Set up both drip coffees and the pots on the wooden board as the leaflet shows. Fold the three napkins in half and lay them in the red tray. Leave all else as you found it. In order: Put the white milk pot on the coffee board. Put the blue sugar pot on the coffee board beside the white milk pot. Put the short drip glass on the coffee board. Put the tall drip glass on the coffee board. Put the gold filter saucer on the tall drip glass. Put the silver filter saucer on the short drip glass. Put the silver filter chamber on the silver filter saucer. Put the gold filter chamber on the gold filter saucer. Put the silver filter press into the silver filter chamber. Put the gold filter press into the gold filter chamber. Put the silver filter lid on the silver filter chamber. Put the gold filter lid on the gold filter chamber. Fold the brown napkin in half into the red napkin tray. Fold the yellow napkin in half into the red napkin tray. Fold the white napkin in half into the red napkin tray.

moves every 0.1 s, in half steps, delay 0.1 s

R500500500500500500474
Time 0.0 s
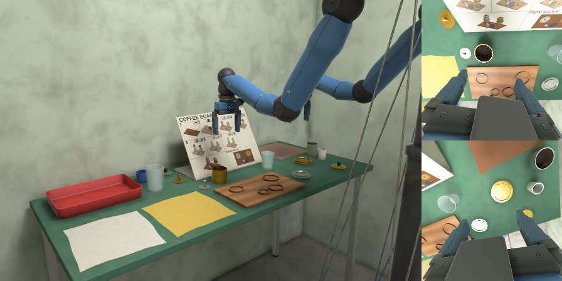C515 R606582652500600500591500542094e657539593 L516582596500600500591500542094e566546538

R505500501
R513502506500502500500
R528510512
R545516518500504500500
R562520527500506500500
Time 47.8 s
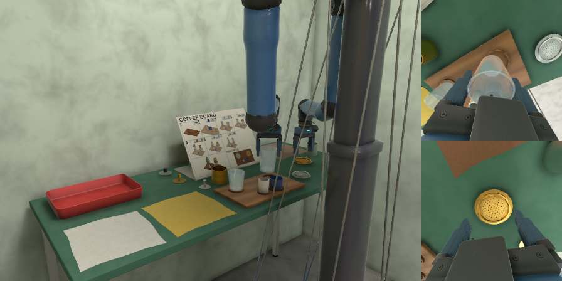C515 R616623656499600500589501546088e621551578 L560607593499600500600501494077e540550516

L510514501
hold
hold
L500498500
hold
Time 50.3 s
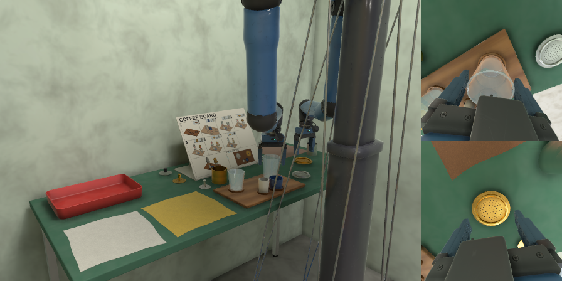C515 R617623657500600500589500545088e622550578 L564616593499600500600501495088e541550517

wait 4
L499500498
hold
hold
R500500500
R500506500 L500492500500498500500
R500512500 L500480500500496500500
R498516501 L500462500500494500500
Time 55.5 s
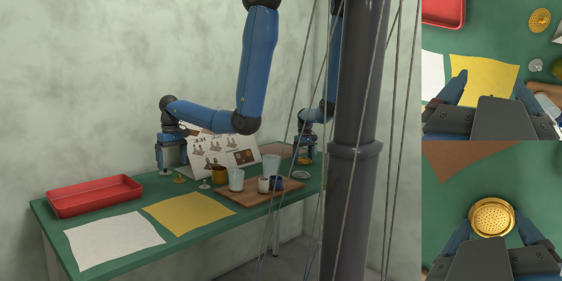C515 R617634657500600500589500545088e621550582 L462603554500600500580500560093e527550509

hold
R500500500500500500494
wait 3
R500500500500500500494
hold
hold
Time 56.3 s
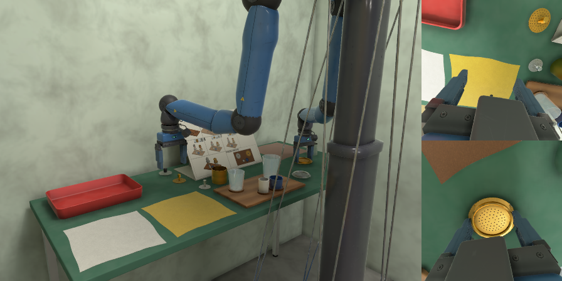C515 R617634657500600500589500545080e621550582 L462603554500600500580500560093e527550509

hold
R500490500500498500494
R500480500
R499462498500496500500
R496446493500494500500
R485440478500492500500
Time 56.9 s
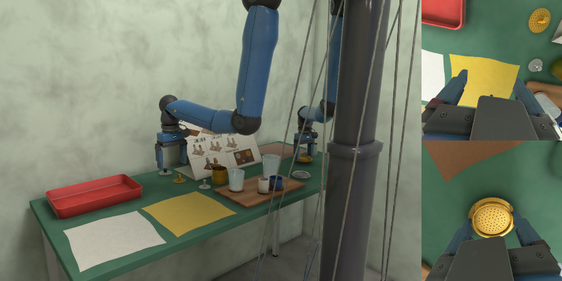C515 R616629657500600500588500547079e621550580 L462603554500600500580500560093e527550509

R473444465500492500500
R461454449498492501500
R454464441498490501500
R451468438500490500500
R450468437501492502500
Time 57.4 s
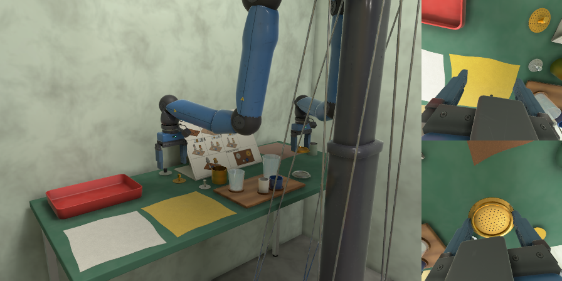C515 R610617648500600500585500553079e622551568 L462603554500600500580500560093e527550509

R451468436499492503500
R452468437498492501500
R451470438498490501500
R450470437498490501500
R450470437500492500500
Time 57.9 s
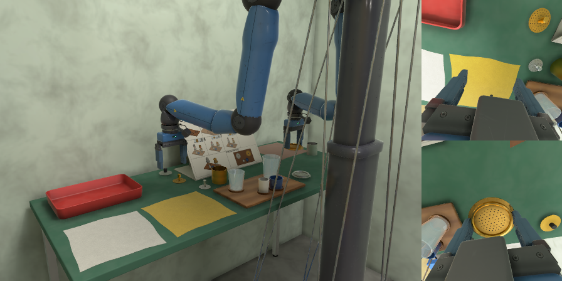C515 R595607629500600500579500561079e628550556 L462603554500600500580500560093e527550509

R448474438500492500500
R447480436498492501500
R444484435498492501500
R442492436499490503500
R443498438499490503500
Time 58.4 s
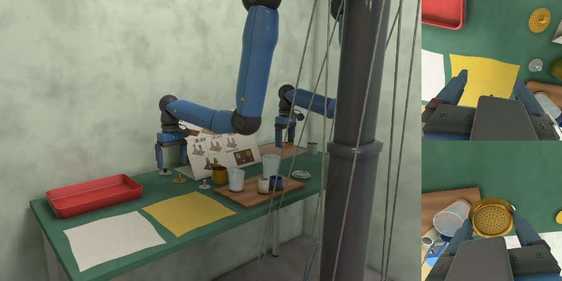C515 R581600611500600501574499567079e636549554 L462603554500600500580500560093e527550509

R445500441498492501500
R448502447498494501500
R457506458498494501500
R468506468
R479508480500498500500
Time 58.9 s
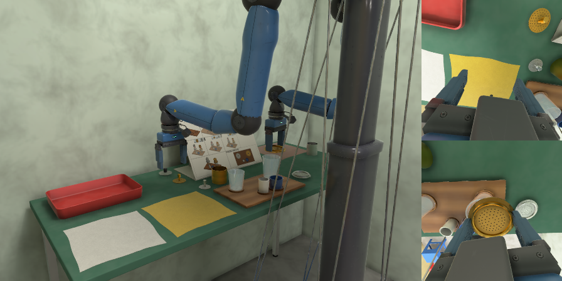C515 R568600597500600500569500572079e639549560 L462603554500600500580500560093e527550509

R490510490500498500500
hold
hold
hold
R498502501
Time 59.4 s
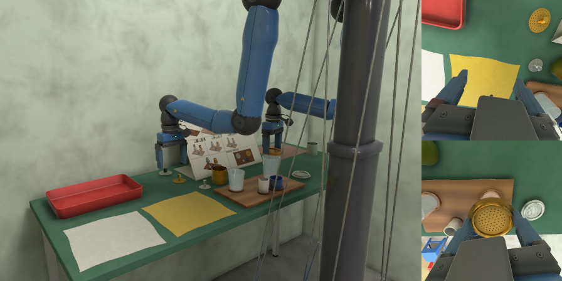C515 R564602593500600500568500573079e638549562 L462603554500600500580500560093e527550509

R497504499
R497506499
R500510500
R500512500
R499510498
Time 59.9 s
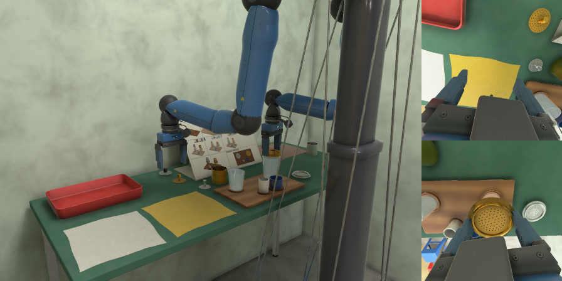C515 R564604593500600500568500573079e638549562 L462603554500600500580500560093e527550509

R499510498
R500510500
R500510500
R500508500
R500506500
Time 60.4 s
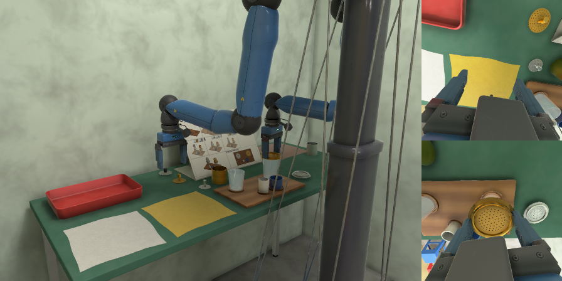C515 R564607593500600500568500573079e637549562 L462603554500600500580500560093e527550509

R500500500
hold
hold
hold
hold
hold
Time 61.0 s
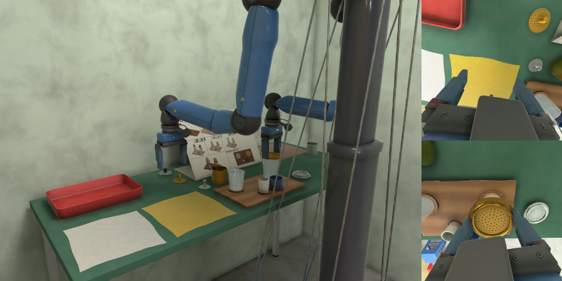C515 R564607593500600500568500573079e637549562 L462603554500600500580500560093e527550509

R500500500500500500511
hold
hold
hold
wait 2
R500490500
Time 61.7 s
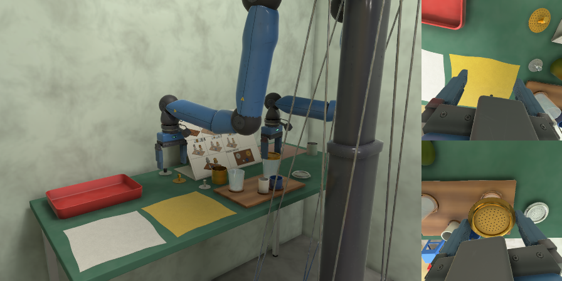C515 R564607593500600500568500573090e637549562 L462603554500600500580500560093e527550509

R502480499500502500500
R504470502500506500500
R509466504500508500500
R523476512500508500500
R538490522500508500500
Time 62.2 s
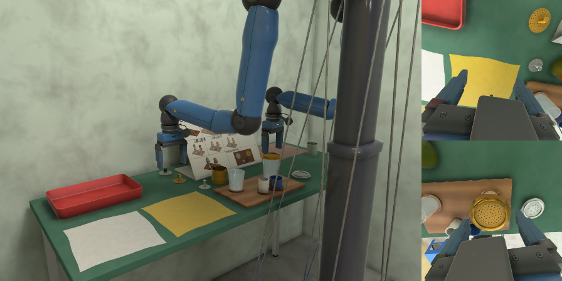C515 R565600594500600500571500570090e638549562 L462603554500600500580500560093e527550509

R553500532500510500500
R565504536500512500500
R569504539500512500500
R568508537502512499500
R566518534502514499500
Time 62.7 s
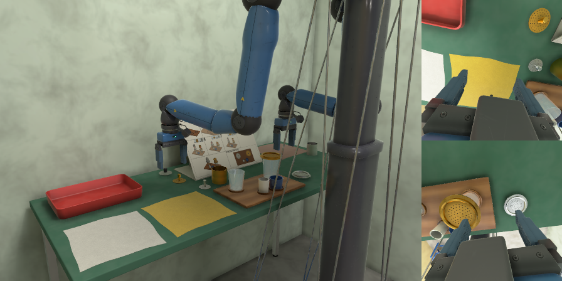C515 R579601602499600499577501564090e642547553 L462603554500600500580500560093e527550509

R563532529502514499500
R554548517502514499500
R543560507500514500500
R537566500500512500500
R530564496502510499500
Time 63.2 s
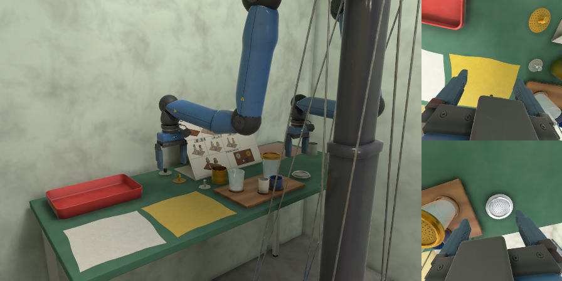C515 R596613608499600499586501552090e639545542 L462603554500600500580500560093e527550509

R523554496502510499500
R519542496502508499500
R512528497500504500500
R506516499500502500500
R503506501
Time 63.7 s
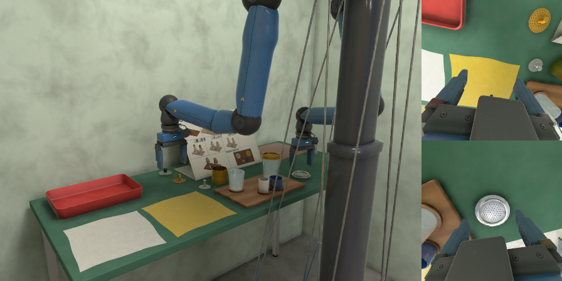C515 R601625608499600500589501546090e638545540 L462603554500600500580500560093e527550509

hold
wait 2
R501504497500500500494
R500508500
R500514500
R500520500
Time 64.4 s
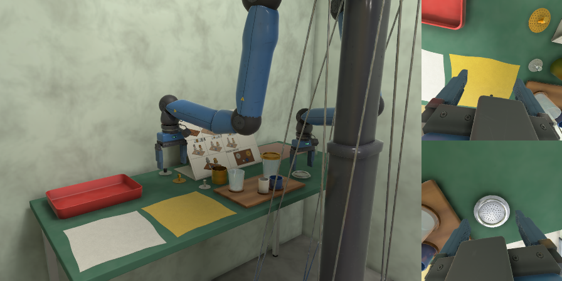C515 R601626607499600500589500546090e637545540 L462603554500600500580500560093e527550509

R500522500500500500495
R502520499
R500518500
R499518498
R500514500499500498500
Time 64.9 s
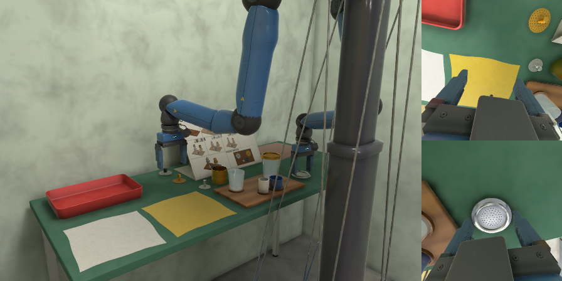C515 R601632607500600500589500546079e637545541 L462603554500600500580500560093e527550509

R500508500
hold
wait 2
R502500499500500500494
hold
R500500500
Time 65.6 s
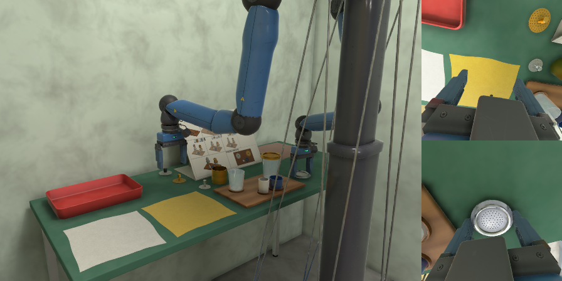C515 R601634607500600499589500546079e636546542 L462603554500600500580500560093e527550509

hold
R500500500500500500494
hold
R500500500500502500494
hold
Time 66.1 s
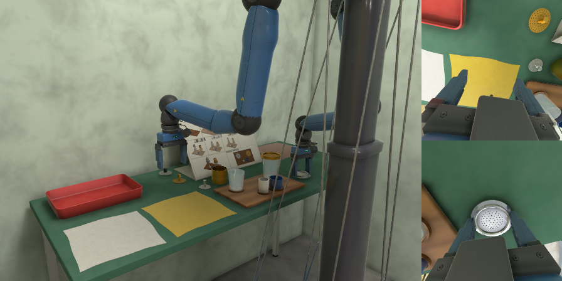C515 R601634607500600499589500546070e636546542 L462603554500600500580500560093e527550509

hold
hold
R500490500500498500500
R500478500500496500500
R498460501500494500500
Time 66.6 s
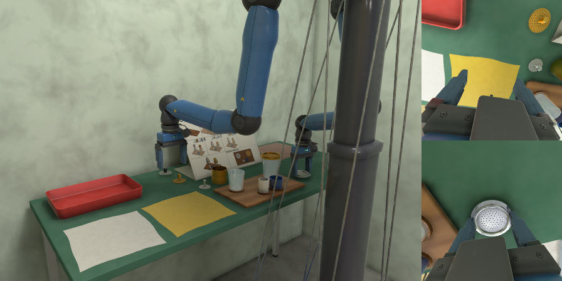C515 R601633607500600499589500546069e636546542 L462603554500600500580500560093e527550509

R496442500500492500500
R489428504500492500500
R482420506500490500500
R476416507500490500500
R472418507500488500500
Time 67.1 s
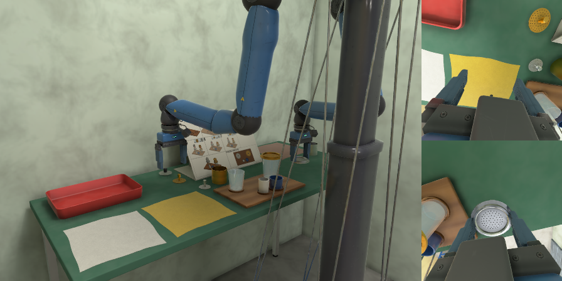C515 R599617608500600500585500552069e639545540 L462603554500600500580500560093e527550509

R461426500500488500500
R449438488500488500500
R437458474500486500500
R430478462498488501500
R427492454498488501500
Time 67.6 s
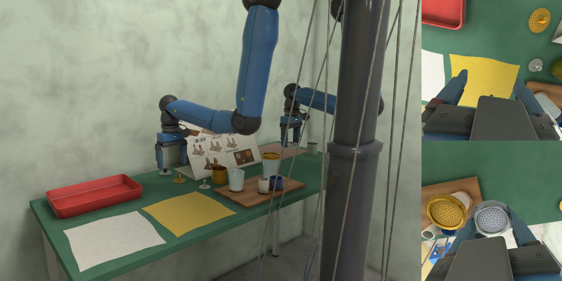C515 R585598605501600501578499563069e642546548 L462603554500600500580500560093e527550509

R425498451498488501500
R425500451499490503500
R425502451498490501500
R425502451500490500500
R426500452500490500500
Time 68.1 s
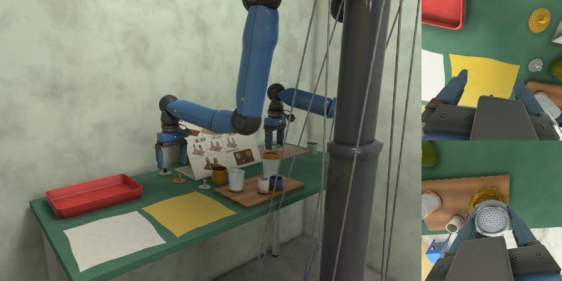C515 R567597593500600501572499570069e639549561 L462603554500600500580500560093e527550509

R426502452498488501500
R425502451498488501500
R427504450498490501500
R428508451498490501500
R428512451501490502500
